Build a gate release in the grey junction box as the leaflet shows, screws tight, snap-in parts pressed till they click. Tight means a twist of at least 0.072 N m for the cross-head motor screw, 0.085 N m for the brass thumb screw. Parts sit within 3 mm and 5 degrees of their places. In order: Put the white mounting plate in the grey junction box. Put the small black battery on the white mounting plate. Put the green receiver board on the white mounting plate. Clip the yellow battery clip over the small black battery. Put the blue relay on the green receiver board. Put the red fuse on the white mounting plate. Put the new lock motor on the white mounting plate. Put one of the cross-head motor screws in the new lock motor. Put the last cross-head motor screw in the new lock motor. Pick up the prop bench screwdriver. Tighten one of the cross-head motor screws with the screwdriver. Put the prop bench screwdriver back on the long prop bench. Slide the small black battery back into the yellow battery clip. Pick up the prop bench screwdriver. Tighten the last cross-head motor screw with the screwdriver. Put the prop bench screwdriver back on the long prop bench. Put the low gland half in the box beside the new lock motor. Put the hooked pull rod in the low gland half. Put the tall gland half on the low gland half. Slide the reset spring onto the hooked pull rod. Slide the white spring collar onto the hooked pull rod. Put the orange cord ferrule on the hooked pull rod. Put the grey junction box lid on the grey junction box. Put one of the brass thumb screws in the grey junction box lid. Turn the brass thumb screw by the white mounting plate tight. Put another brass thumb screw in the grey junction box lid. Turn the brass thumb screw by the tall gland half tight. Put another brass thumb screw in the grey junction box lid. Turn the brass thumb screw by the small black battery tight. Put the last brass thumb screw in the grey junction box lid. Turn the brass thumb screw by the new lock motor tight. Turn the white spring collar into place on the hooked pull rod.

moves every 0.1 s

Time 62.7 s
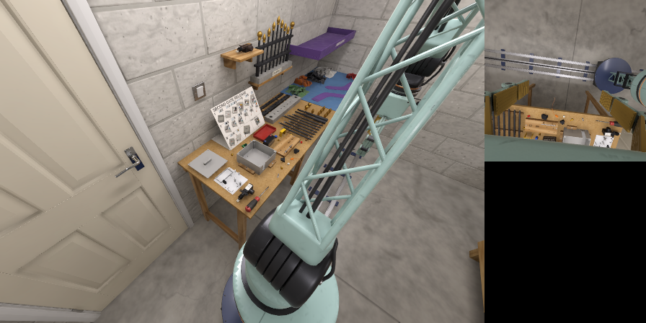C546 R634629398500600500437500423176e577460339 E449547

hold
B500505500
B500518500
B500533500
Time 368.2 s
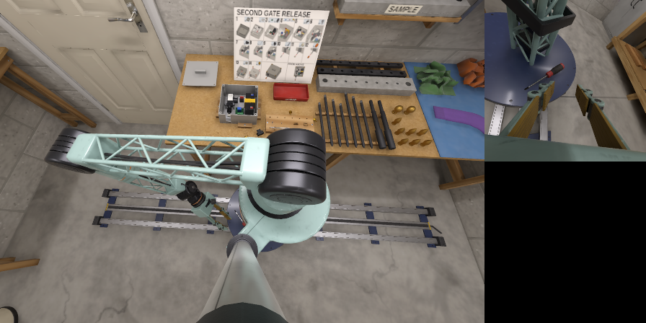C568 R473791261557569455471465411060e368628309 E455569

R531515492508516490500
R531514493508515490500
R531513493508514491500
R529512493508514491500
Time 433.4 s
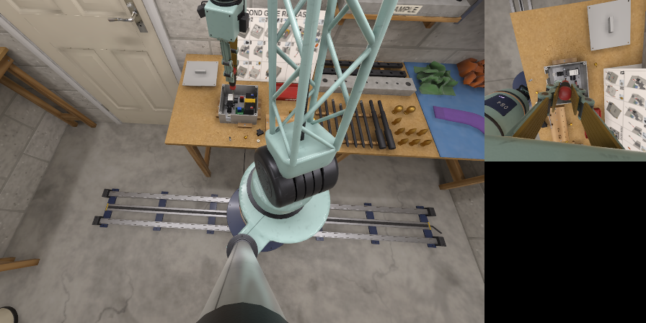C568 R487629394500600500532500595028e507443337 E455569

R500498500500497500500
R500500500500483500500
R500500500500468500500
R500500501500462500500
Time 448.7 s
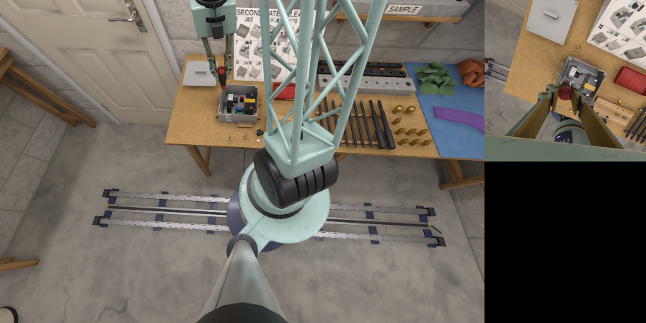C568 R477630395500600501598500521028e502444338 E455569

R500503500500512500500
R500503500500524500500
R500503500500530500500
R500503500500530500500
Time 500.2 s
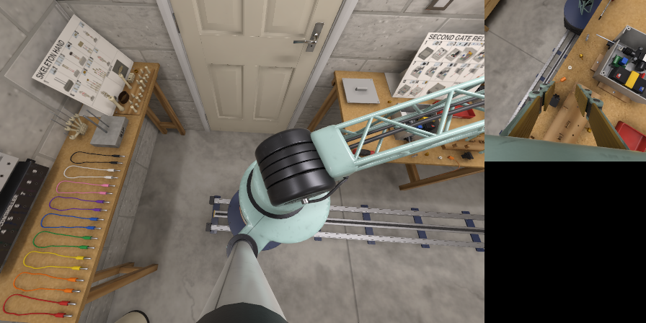C568 R767678340474595486470506595056e680562324 E455569

R532524486507525491500
R520523492505518493500
R510517497504510494500
R505510499502504496500
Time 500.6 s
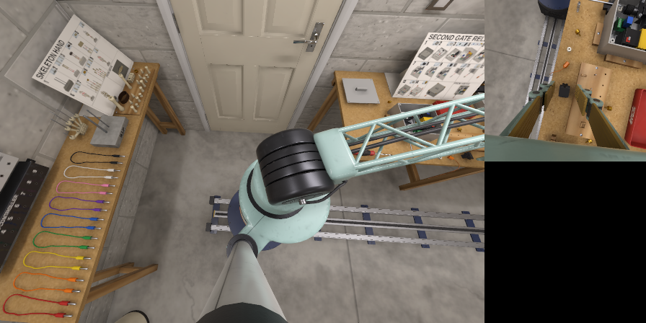C568 R776687336479598499498501600056e683569315 E455569

hold
hold
hold
R500500500500500499482
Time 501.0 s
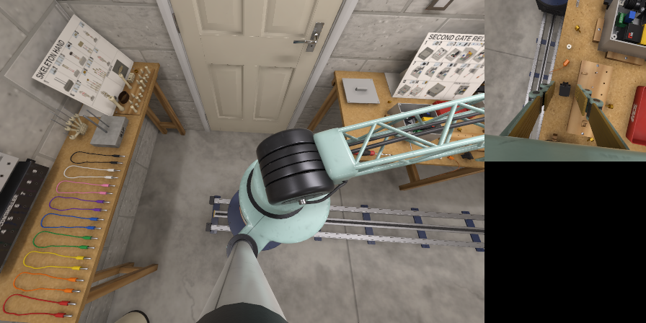C568 R777688336481598500499500600056e683567314 E455569

hold
hold
hold
hold
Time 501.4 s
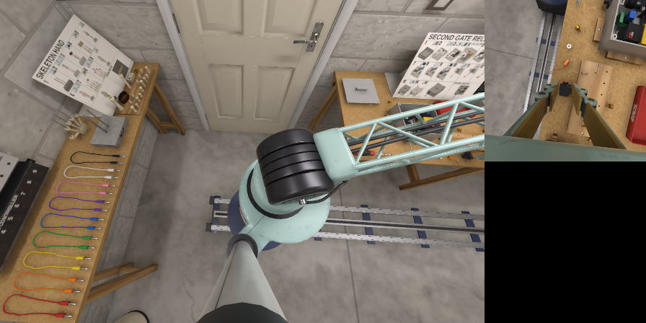C568 R776688336482598500499500600038e682566314 E455569

hold
R500501500
R500505500
R500510500
R499514500
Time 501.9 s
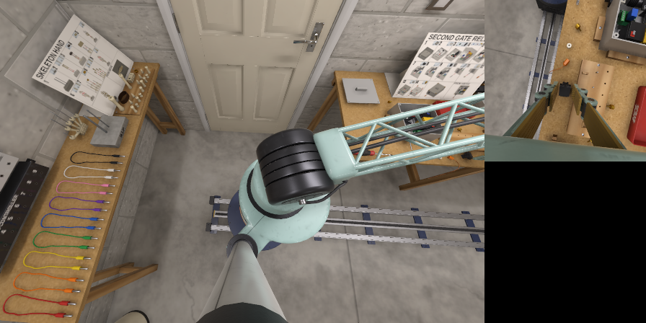C568 R777689336482598500499500600038e683567314 E455569

R499514500
R499514500
R500512500500499500500
R500507500
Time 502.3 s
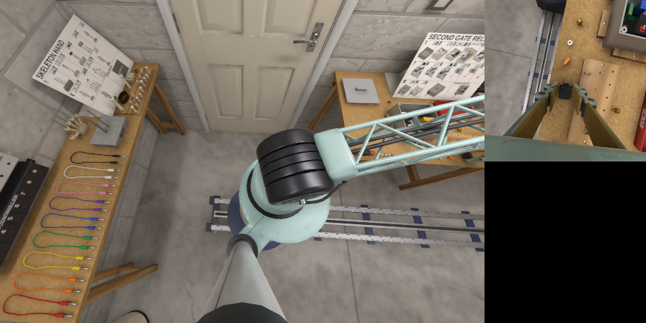C568 R776696336481598500498500600038e683571314 E455569

hold
hold
hold
R500501501500500500462
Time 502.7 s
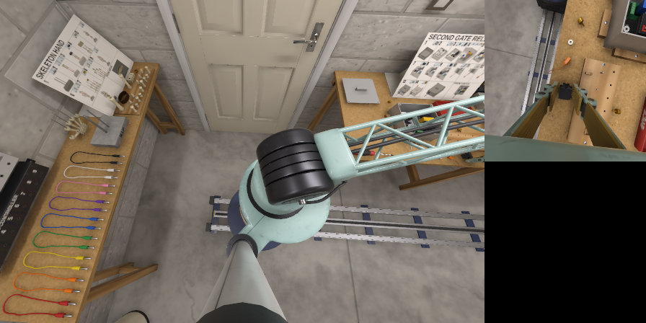C568 R776696336481598500498500600038e683571314 E455569

hold
hold
hold
hold
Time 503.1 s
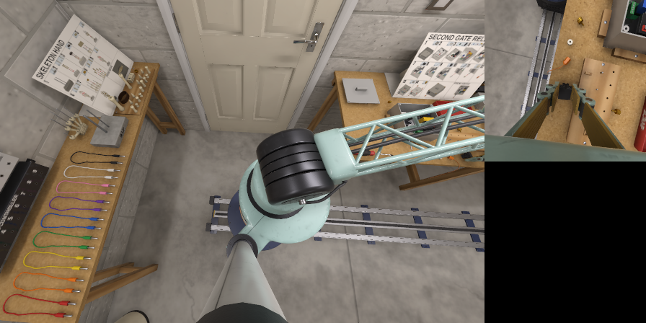C568 R776696336481598500498500600031e683572315 E455569

hold
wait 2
R500491500
R500482500
R500472501500502500500
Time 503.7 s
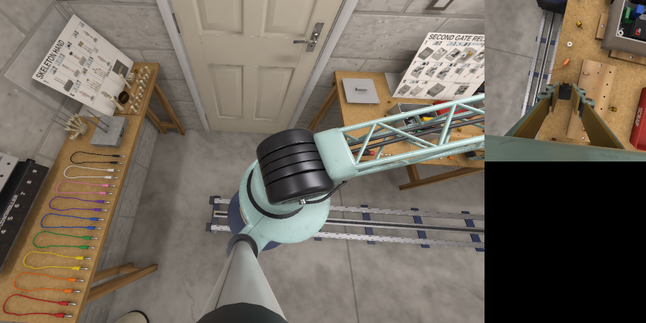C568 R776691336482598500498500600031e683568314 E455569

R499471503500505500500
R496475511500512501500
R493483520500519501500
R491491529500522501500
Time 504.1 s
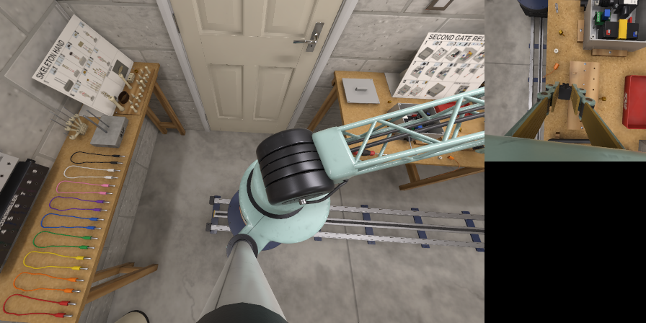C568 R774682342482598504520500598031e681559315 E455569

R489493536500523500500
R487496542500522500500
R485499545501522500500
R485503546501523500500
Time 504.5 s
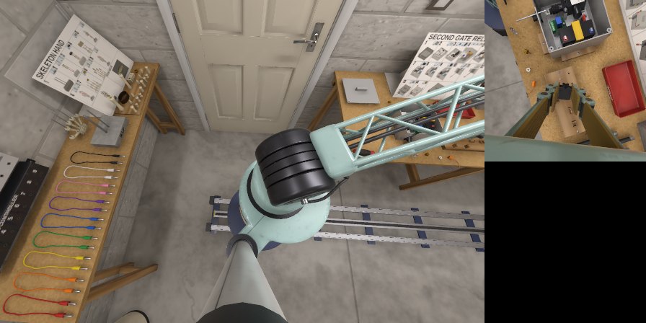C568 R768681361484598509552501585031e677552323 E455569

R485506546502523500500
R487510544501522500500
R488514539501522500500
R490520533502522500500
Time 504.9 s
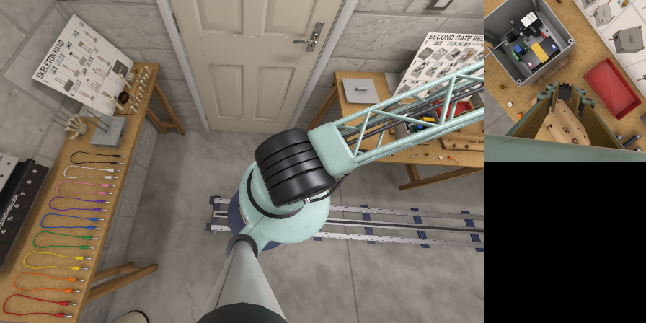C568 R763685377487598513576501565031e673549333 E455569

R492522525502521499500
R495520515502516499500
R497516507501509499500
R500508502501504499500
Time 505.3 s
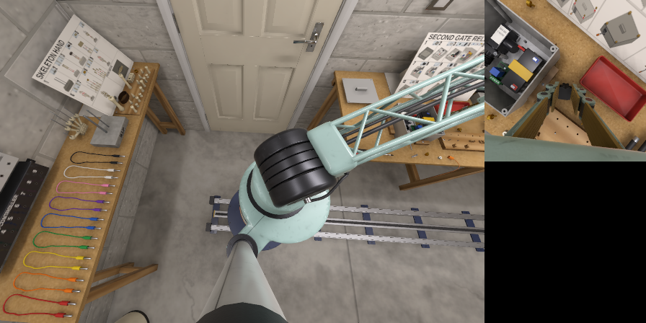C568 R761693385491598516589500545031e672550336 E455569

R500503501
R500499500500500500500
hold
hold
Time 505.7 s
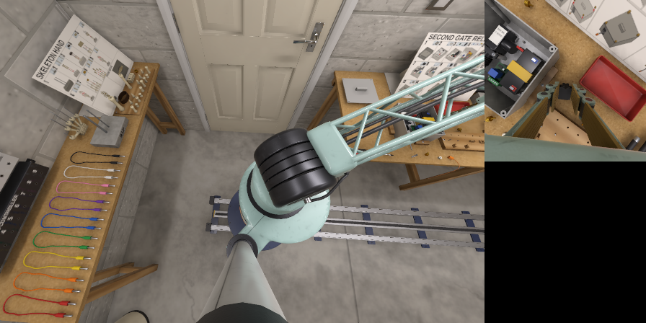C568 R761694385492598517590500544031e672550336 E455569

R500505499
R500508499
R500507499
hold
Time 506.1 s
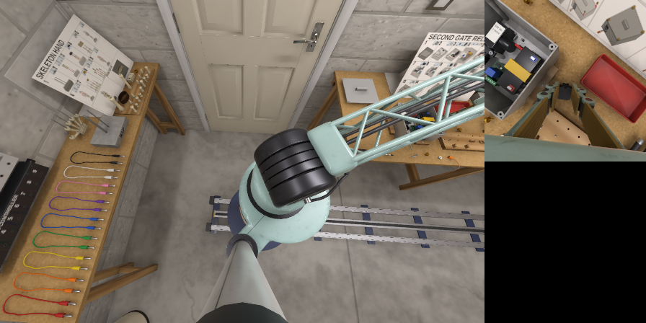C568 R761696385492598517590500544031e673551336 E455569

hold
hold
hold
R500500500500500500513
hold
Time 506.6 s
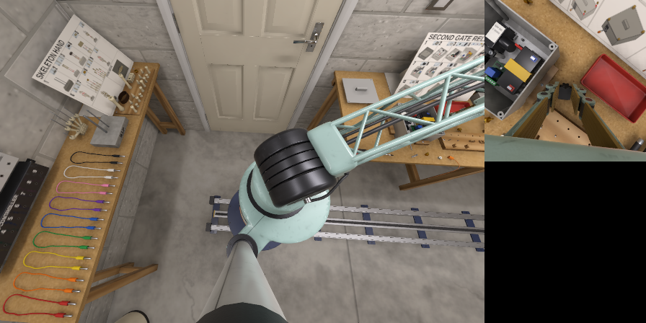C568 R760696385492598517590500544031e673551336 E455569

hold
hold
R501498501
R501491500
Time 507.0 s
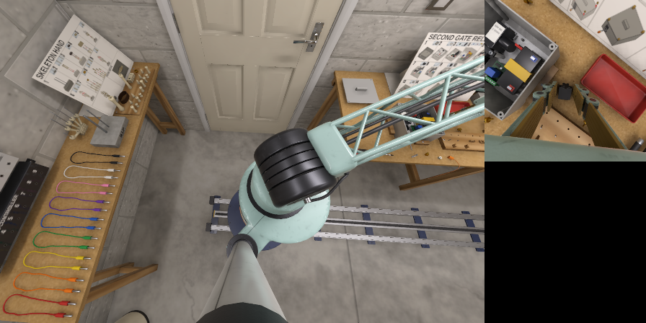C568 R760696385492598517590500544044e673551336 E455569

R500483500
R500477500501500501500
R500477500503500502512
R500486497512500507500
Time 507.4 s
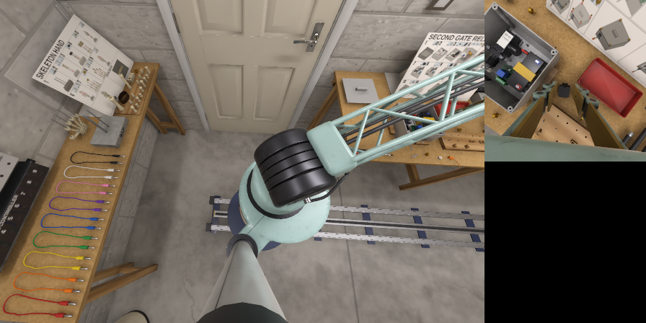C568 R761688385491598519590500544045e671546335 E455569

R502495495521500511500
R505503492527500514500
R504503493530500515500
R505502492528500514500
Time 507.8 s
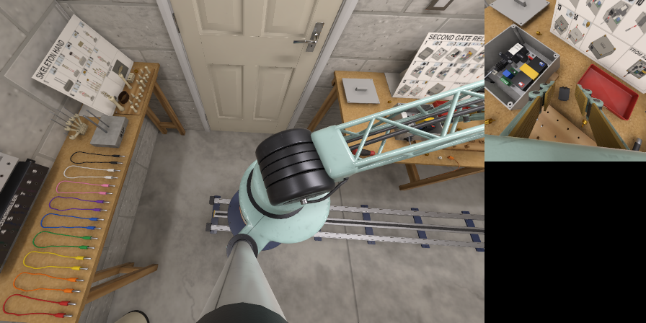C568 R762686383476584548590501544056e680560319 E455569

R504503492526500512500
R502504495523500511500
R501505497520501509500
R500504499514501506500
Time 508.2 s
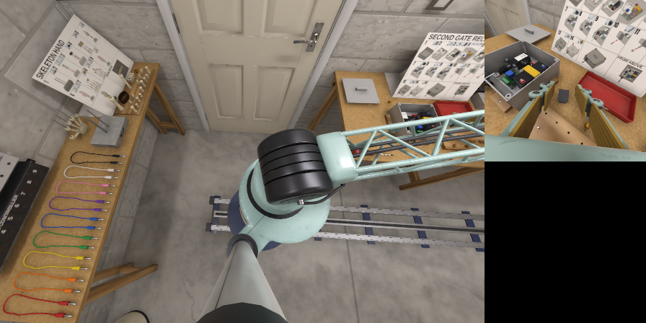C568 R763687380465563570589500545056e686585306 E455569

R499502499
R499501499504500502500
hold
hold
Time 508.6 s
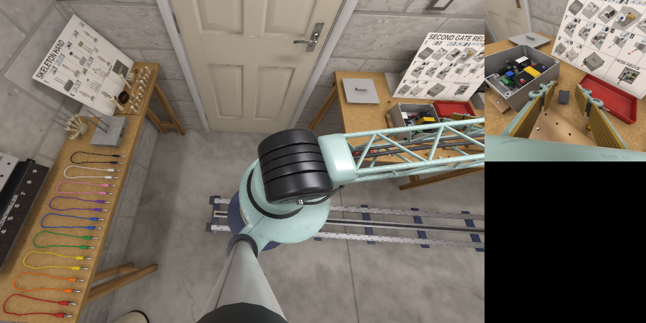C568 R763688380463557574589500545056e687592304 E455569

R500500500
hold
hold
R500506500500500500491
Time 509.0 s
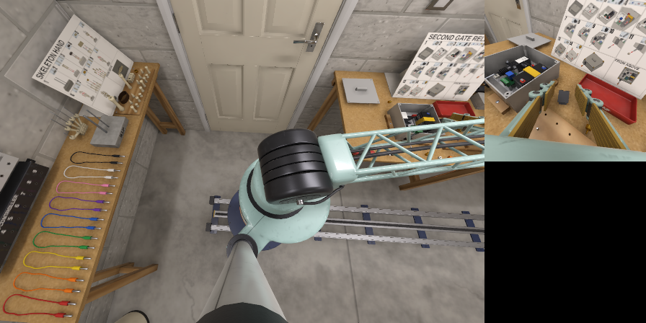C568 R763688380463556574589500545056e687593304 E455569

R500512500500499500500
R500515500
R500515500500499500500
R500514499500499500500
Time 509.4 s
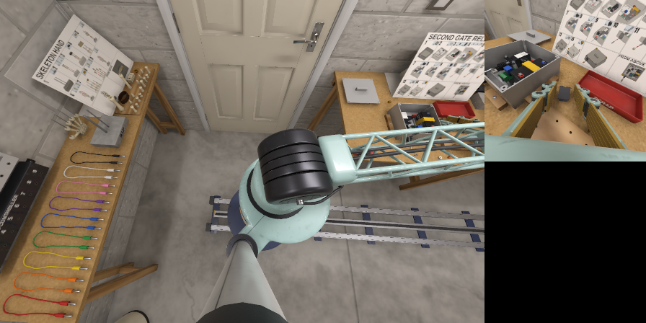C568 R763692380462556573589500546047e687601304 E455569

R500514500500499500500
R500507500
hold
hold
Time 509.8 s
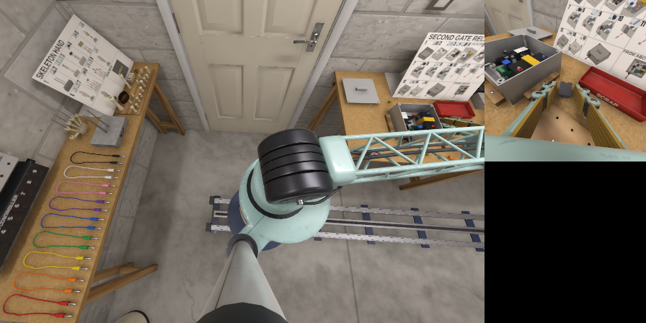C568 R763697380461557573588500547047e687607304 E455569

hold
R500500500500500500460
R500500500500500500460
R500500500500500500460
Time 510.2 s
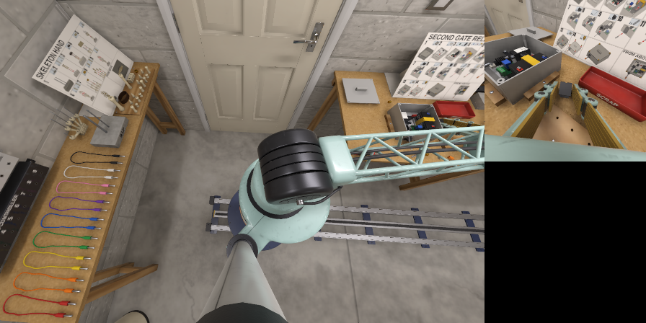C568 R763697380461557573588500547033e687607304 E455569

R500500500500500500461
hold
hold
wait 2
R500491500
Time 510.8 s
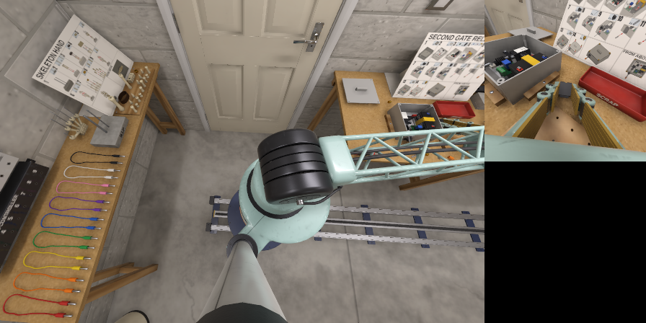C568 R763697380461557573588500547031e687607304 E455569

R500482500499500499500
R498477499494501498500
R495476500491501498500
R493474499489500498500
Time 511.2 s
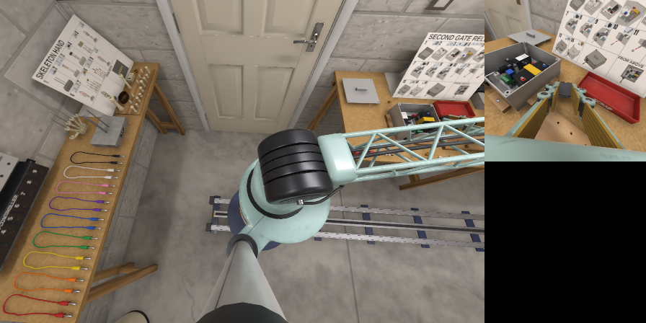C568 R762688380464560571589501545031e687588305 E455569

R492473498487500498500
R489472498485501497500
R486470498484501497500
R484469498483501497500
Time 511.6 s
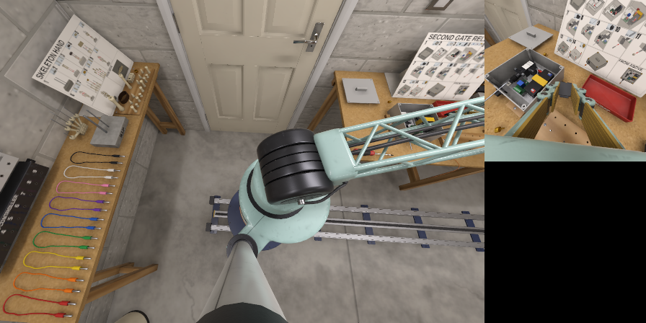C568 R758676379468573561591505541031e682559310 E455569

R482470498483501497500
R479471497482501497500
R475473497481501497500
R470473497479501496500
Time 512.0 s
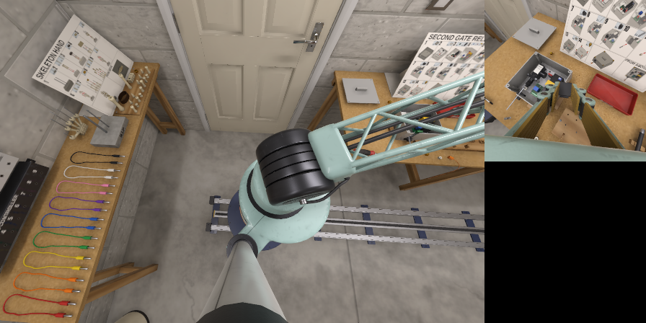C568 R748664378474586544593509536031e671531317 E455569

R465474497477502496500
R459477496475502496500
R456482495474502496500
R454487495474503496500
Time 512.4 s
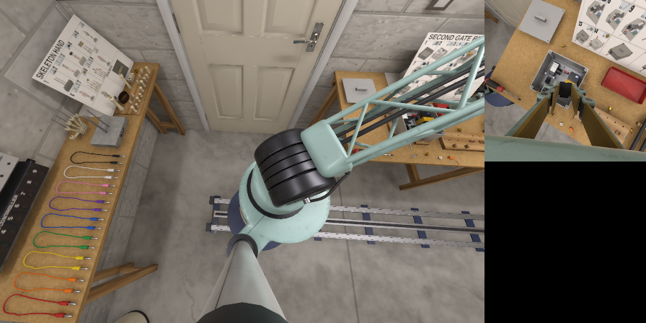C568 R734656376482596520595512529031e654506329 E455569

R452492495473503496500
R452498496473503496500
R452504496474503497500
R453510495474504497500
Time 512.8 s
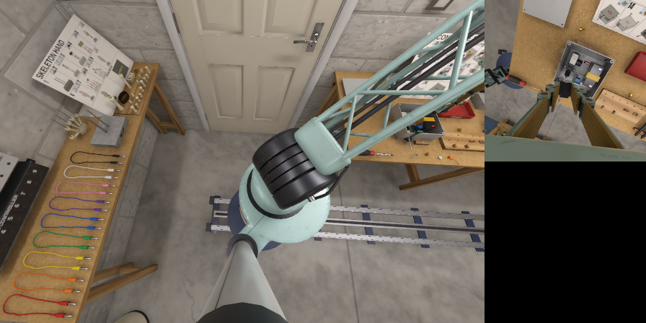C568 R713653373489598486597513518031e639496344 E455569

R454516495474504496500
R456522496474504496500
R459527496474504496500
R462534496474504496500
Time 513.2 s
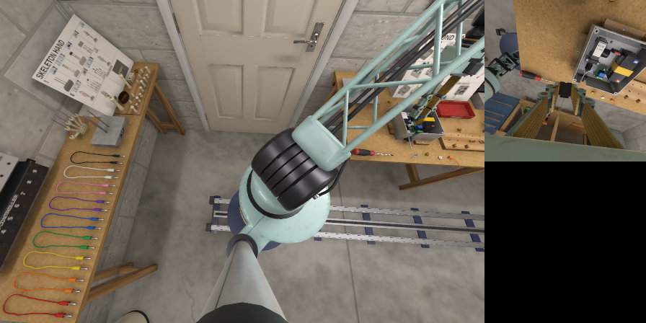C568 R691662371494586450599511506031e632503364 E455569

R466538497475504496500
R472541498477503496500
R477543498479503496500
R483543498481503496500
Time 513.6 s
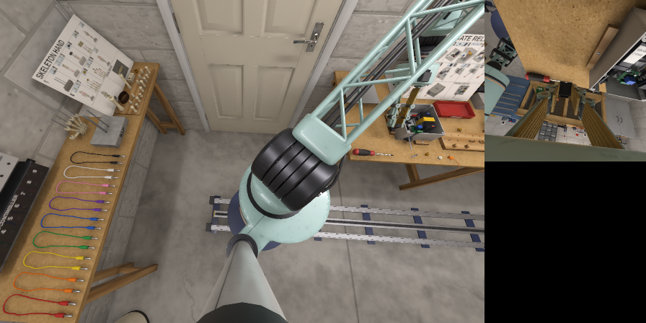C568 R678679369495566425600505498031e633528385 E455569

R487542499483502496500
R492535499487501497500
R495525499493500498500
R498513499498500499500
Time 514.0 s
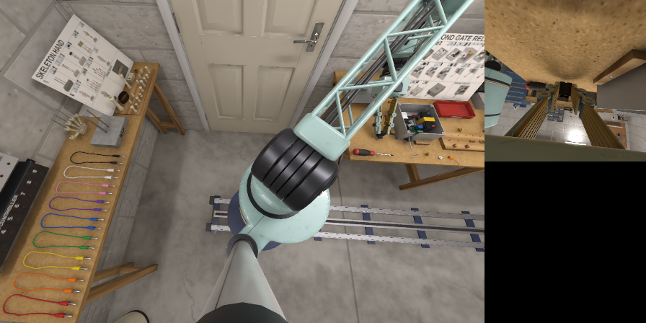C568 R674694369495549413600501495031e634553396 E455569

hold
hold
hold
R500504499
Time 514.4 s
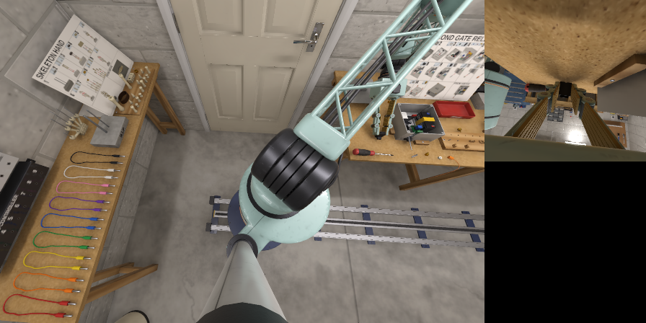C568 R674695369495550413600500495031e634553397 E455569

R500507499500499499500
R500506499
hold
hold
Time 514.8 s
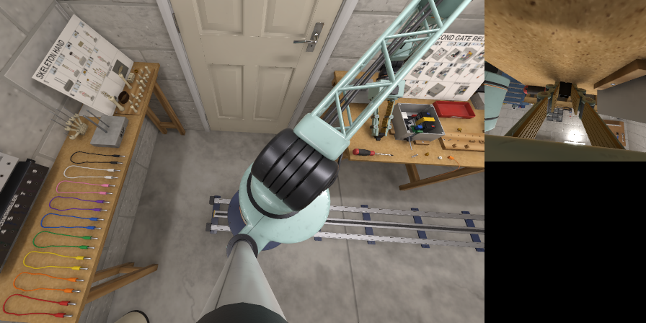C568 R674697368497549413600499496031e634554397 E455569

hold
R500500501500500500513
hold
hold
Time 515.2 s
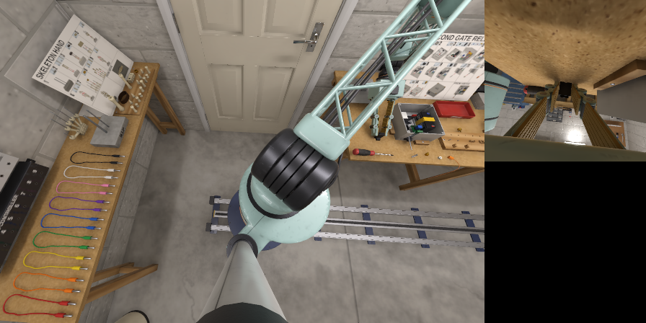C568 R674697369497550413600499496034e634554397 E455569

hold
R500499500
R500491500
R500483500
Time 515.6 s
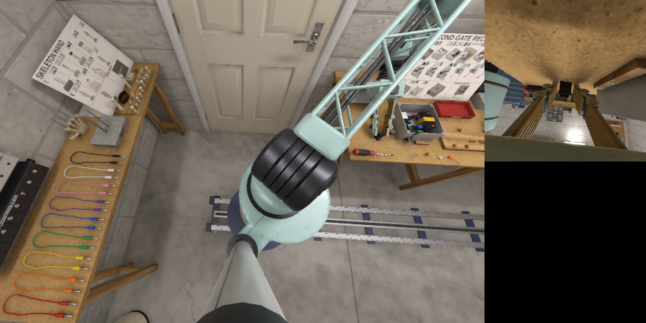C568 R674695369497549413600499496044e634553397 E455569

R500477500
R500475500501500501500
R500476500504495504500
R501479499507489507500
